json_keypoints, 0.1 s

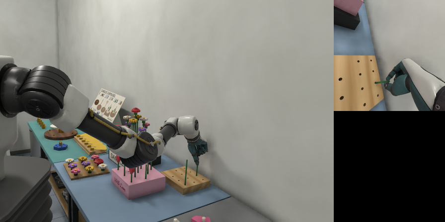R 536 -634 98, -7 -25 -97, 97 -26 0, 0, tips 15 37 124, 16 56 125, 7 44 72, -10 40 64, -21 39 58. Base. Camera -632 -452 587, 98 -3 -22, -2 -100 5
{"arm": {"points": [543.9, -604.1, 214.3, 526.4, -631.7, 98.4, 545.7, -636.9, 98.4], "thumb": [15.3, 37.5, 123.7], "index": [16.2, 55.6, 124.9], "middle": [6.7, 43.7, 72.0], "ring": [-9.9, 40.3, 64.2], "little": [-21.4, 39.3, 58.1]}, "base": [0.0, 0.0, 0.000]}

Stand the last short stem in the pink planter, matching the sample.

{"arm": {"points": [543.9, -604.2, 214.5, 526.4, -631.8, 98.6, 545.7, -636.9, 98.7], "thumb": [15.3, 39.6, 123.0], "index": [16.1, 53.5, 124.1], "middle": [6.7, 43.7, 68.5], "ring": [-9.9, 41.3, 60.9], "little": [-21.5, 40.3, 54.9]}}
